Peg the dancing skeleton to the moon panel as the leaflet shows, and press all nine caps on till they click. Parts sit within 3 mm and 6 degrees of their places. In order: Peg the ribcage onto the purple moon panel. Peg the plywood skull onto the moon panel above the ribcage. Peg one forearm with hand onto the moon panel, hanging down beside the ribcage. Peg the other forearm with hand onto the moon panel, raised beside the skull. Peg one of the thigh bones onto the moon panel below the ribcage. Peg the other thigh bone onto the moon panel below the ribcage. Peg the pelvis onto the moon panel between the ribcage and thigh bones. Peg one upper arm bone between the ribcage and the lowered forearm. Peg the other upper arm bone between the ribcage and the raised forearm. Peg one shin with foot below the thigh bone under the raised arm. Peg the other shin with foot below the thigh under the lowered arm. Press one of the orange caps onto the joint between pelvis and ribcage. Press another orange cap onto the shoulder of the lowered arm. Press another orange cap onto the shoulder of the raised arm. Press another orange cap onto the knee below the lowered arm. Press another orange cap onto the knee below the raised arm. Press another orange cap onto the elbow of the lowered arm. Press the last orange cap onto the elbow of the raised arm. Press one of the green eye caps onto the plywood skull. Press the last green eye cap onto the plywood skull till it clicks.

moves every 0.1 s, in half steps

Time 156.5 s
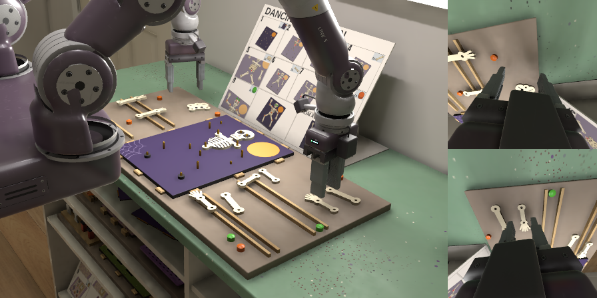C528 R552643480500600501427500432036e511530463 L476642610500600500595500531071e440542568

R504500490
hold
R499498499500500500500
hold
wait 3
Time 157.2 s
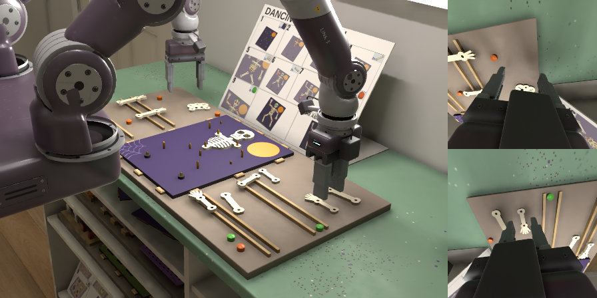C528 R552643479500600500425500434036e511531462 L476642610500600500595500531071e440542568

R496500501
hold
R497498500
hold
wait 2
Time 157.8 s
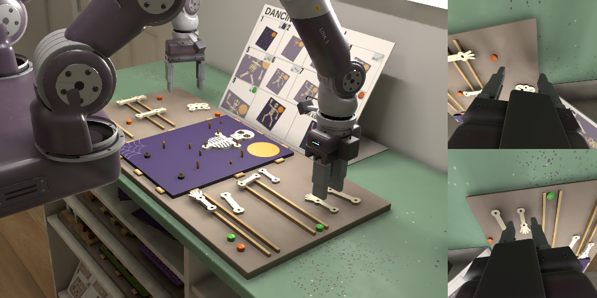C528 R552643480500600500425500434036e511531463 L476642610500600500595500531071e440542568

hold
hold
R499510499500500500489
R499524499
R499532499
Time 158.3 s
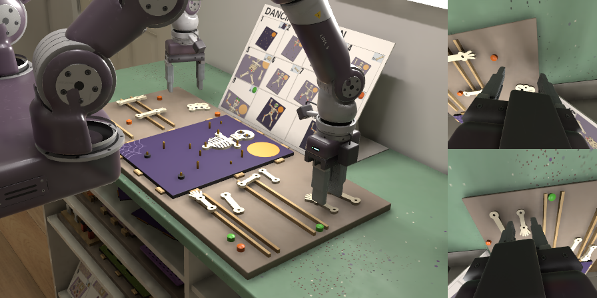C528 R552646479500600500425500434036e512533463 L476642610500600500595500531071e440542568

R499530499
R499522499
R499510499
R499502499500500500475
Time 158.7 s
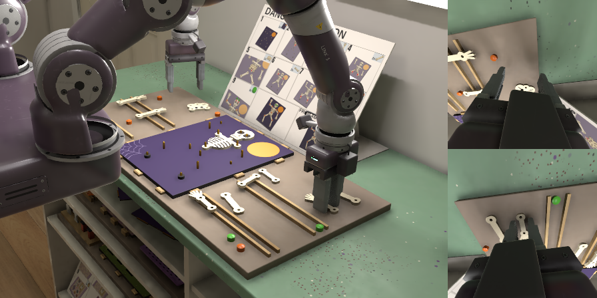C528 R552651479500600500425500434012e514536464 L476642610500600500595500531071e440542568

R499500499
hold
hold
hold
R496482501500496500500
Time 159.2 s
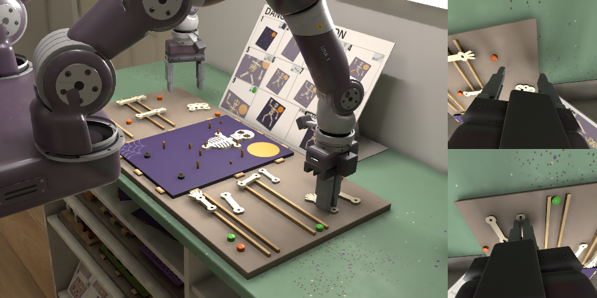C528 R552651479500600500425500434009e514536464 L476642610500600500595500531071e440542568

R490466507500488500500
R471456525500468500500
R451456545500444500500
R433468563500424500500
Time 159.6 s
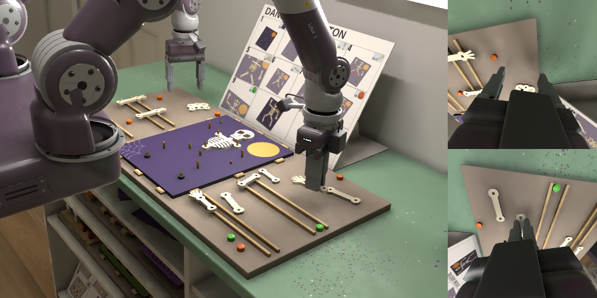C528 R545642486501600500448500414009e509529466 L476642610500600500595500531071e440542568

R421482574500410500500
R417492578500402503500
R416496580500402503500
R417500578501402501500
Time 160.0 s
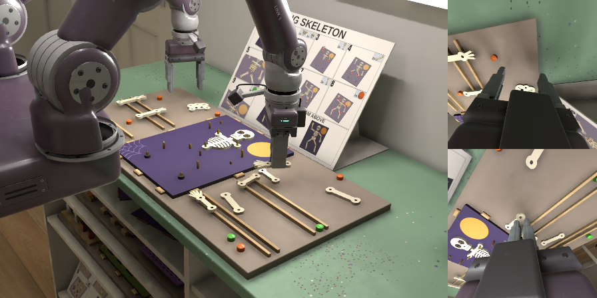C528 R528641503501600500516499401009e498525476 L476642610500600500595500531071e440542568

R418500577501404501500
R424500568501414501500
R436500560501426501500
R451506545501442501500
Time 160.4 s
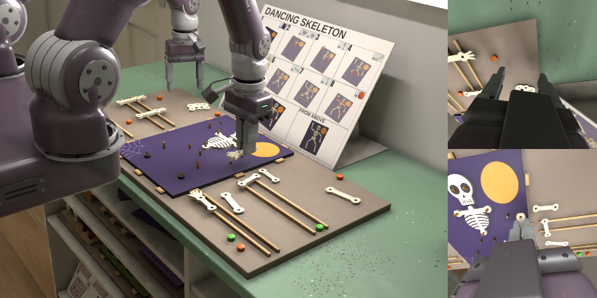C528 R514641515500600500564500424009e489525485 L476642610500600500595500531071e440542568

R466510531500458500500
R480508517500476500500
R490502507500488500500
R496500501
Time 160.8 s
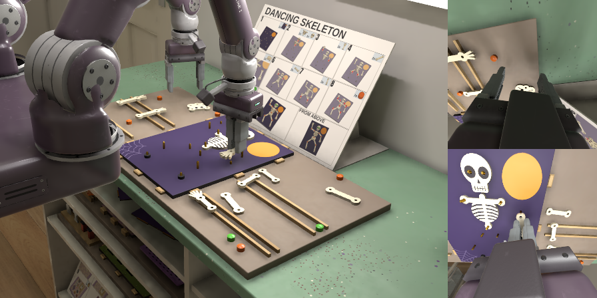C528 R509643520500600500579500439009e487526489 L476642610500600500595500531071e440542568

hold
hold
hold
hold
hold
R500498497
hold
R500498497
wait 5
R500500497
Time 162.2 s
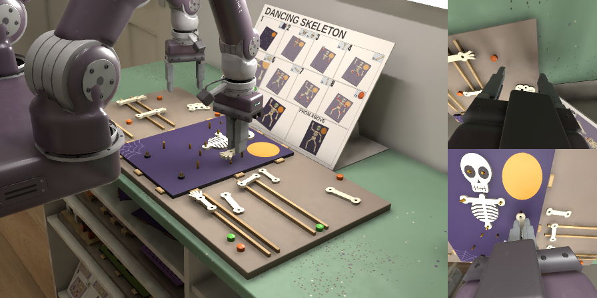C528 R509643520500600500579500439009e487526489 L476642610500600500595500531071e440542568

R500504497
R500506497
R500508497
R499510499501498501500
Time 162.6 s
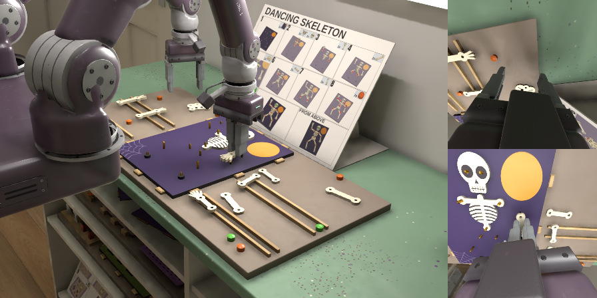C528 R509645520500600500579500439009e487527489 L476642610500600500595500531071e440542568

R499512499
R500512497500500500500
R500512497
R499512499
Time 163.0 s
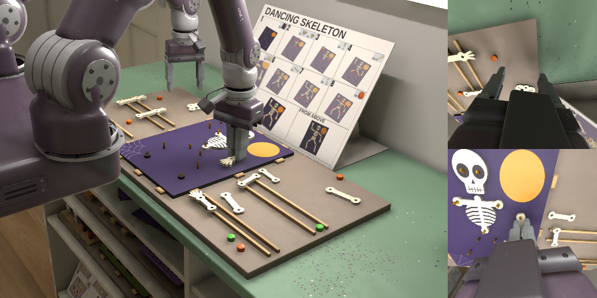C528 R510647520500600500580500440009e488529490 L476642610500600500595500531071e440542568

R499512499
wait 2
R500500497
hold
R499500499500500500510
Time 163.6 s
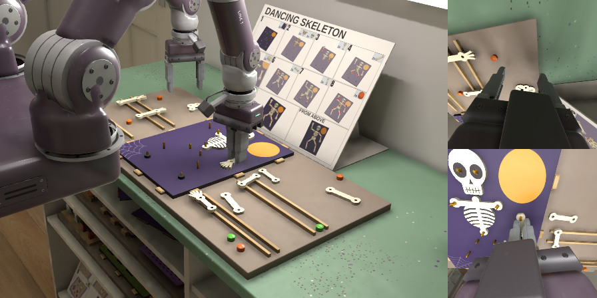C528 R509649520500600500580500440009e489531491 L476642610500600500595500531071e440542568

R499500499500500500508
hold
R500498497
R500496497
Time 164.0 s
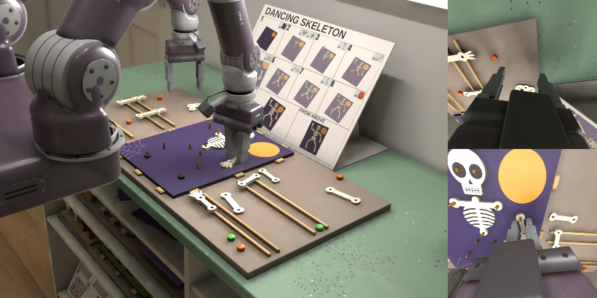C528 R509649520500600500580500440017e489531491 L476642610500600500595500531071e440542568

R499482499
R499468496500498500500
R493464482500488500500
R488468462500472500519
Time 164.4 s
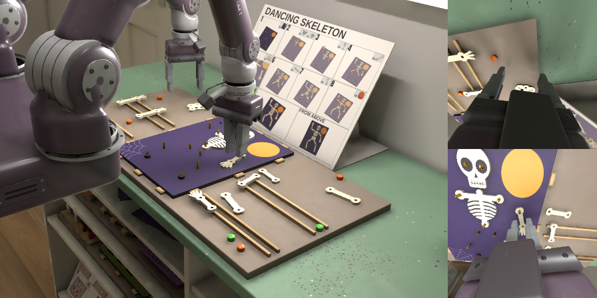C528 R509644519500600500582500442017e487527489 L476642610500600500595500531071e440542568

R480480433500446500500
R471492405500422500500
R465500386500410500500
R462502381500406500500
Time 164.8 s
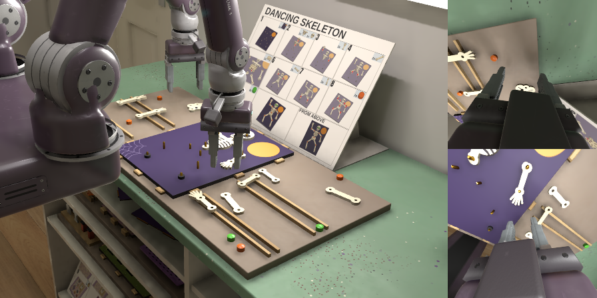C528 R503642498500600501600500499036e486519479 L476642610500600500595500531071e440542568

R463504388499412501500
R466506399497422500500
R473504420497438500500
R479502442499456499500
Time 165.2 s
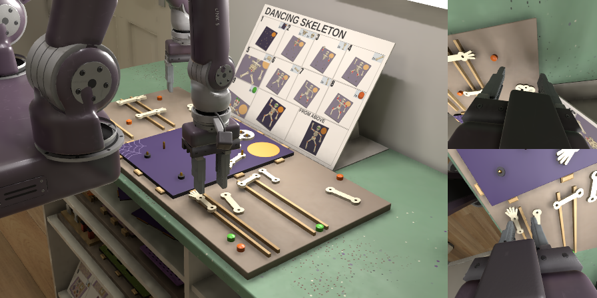C528 R497642478500600500587500549036e487516470 L476642610500600500595500531071e440542568

R489502466500474500500 L499498499
R495502483499488501500e501502493
R497500494499496501500e497502494
Re496498496
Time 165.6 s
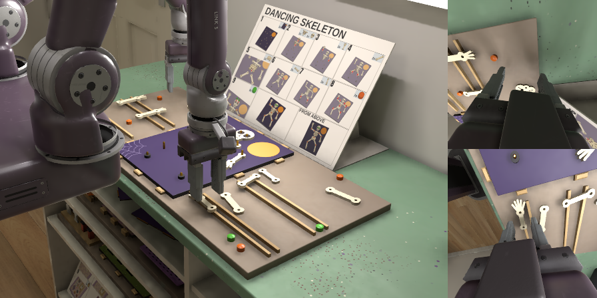C528 R495643475500600500583500556036e487516468 L476642610500600500595500531071e440543568

hold
hold
hold
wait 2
R499508499500500500489
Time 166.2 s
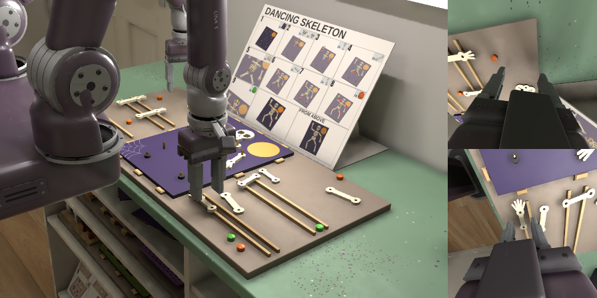C528 R496643475500600500583500556036e487516468 L476642610500600500595500531071e440543568

R499518499
R499522499e520522514
R499522499e521520516
R499518499e517516512
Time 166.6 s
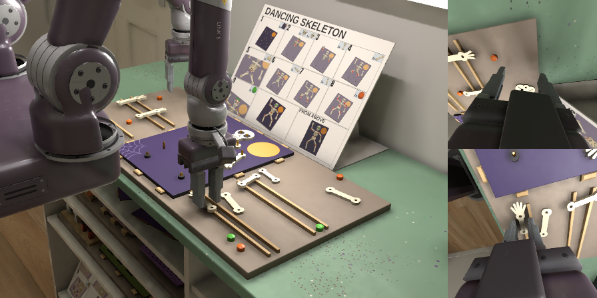C528 R495648475500600500583501556025e491520471 L476642610500600500595500531071e440542568

R499510499501500499475e508510506
hold
R499500499500500500500
hold
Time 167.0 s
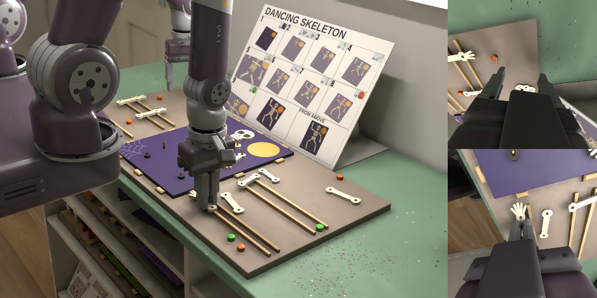C528 R495649475500600500583500556009e491521472 L476642610500600500595500531071e440542568

hold
hold
R501484516500506500500
R504468538500516500500
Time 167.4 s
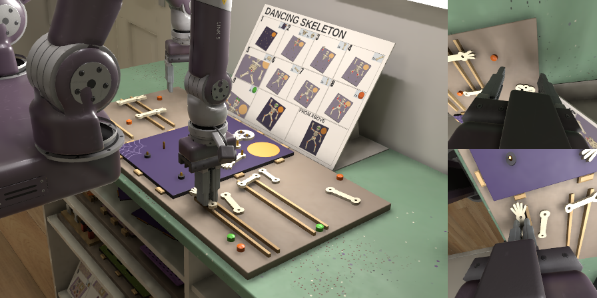C528 R496647478500600500584500553009e490520472 L476642610500600500595500531071e440542568

R508462574500530500500
R509464606500542500500
R507476627500550500500
R504488636503556500500
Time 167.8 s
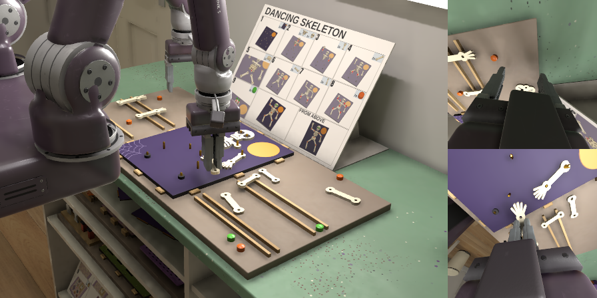C528 R497641501500600499597500524009e483517480 L476642610500600500595500531071e440542568

R501496636503558500500
R500498634503558500500
R498498630503558500500
R499498627503558500500
